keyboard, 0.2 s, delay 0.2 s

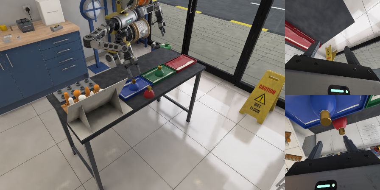R -53 807 1225, 39 75 -53, 81 0 59, 68. L 229 765 1942, 33 94 -9, 24 1 97, 80. Base. Camera 967, 0 64 77, 100 0 0

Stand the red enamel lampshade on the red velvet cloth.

R> d21 s13
